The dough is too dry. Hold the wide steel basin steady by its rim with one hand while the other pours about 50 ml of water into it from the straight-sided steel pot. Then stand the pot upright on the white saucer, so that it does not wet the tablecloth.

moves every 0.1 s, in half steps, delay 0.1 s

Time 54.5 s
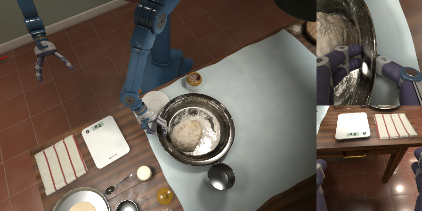C564 R369703396535551421410495457126t500425646i512574647m488574647e347611499 L491739331550574455414549485007t500506644i512482646m488482645e488635411

hold
hold
hold
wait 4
Lt500484492m500519492
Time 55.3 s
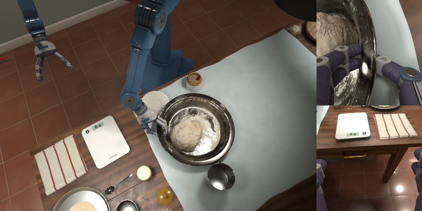C564 R369703396535551421410495457126t500425646i512574647m488574647e347611499 L491739331550574455414549485007t500506644i512482646m488482645e488635411

hold
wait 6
L501494506
hold
hold
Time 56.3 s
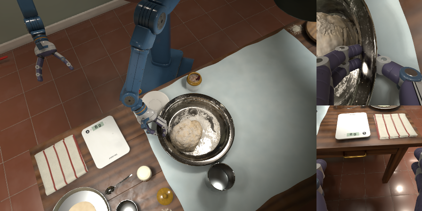C564 R369703396535551421410495457126t500425646i512574647m488574647e347611499 L490739331550574455414549485007t500506644i512482645m488482645e488635411

hold
hold
hold
hold
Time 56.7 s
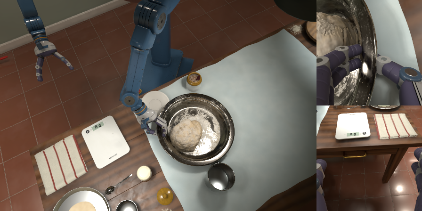C564 R369703396535551421410495457126t500425646i512574647m488574647e347611499 L490739331550574455414549485007t500506644i512482645m488482645e488635411

hold
hold
hold
hold
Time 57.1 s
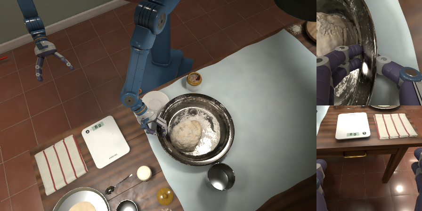C564 R369703396535551421410495457126t500425646i512574647m488574647e347611499 L490739331550574455414549485007t500506644i512482645m488482645e488635411

hold
hold
hold
hold
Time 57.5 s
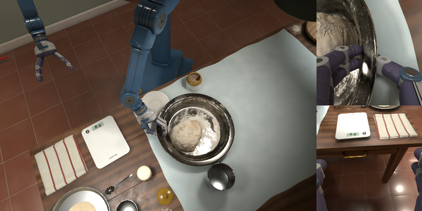C564 R369703396535551421410495457126t500425646i512574647m488574647e347611499 L490739331550574455414549485007t500506644i512482645m488482645e488635411

hold
hold
hold
hold
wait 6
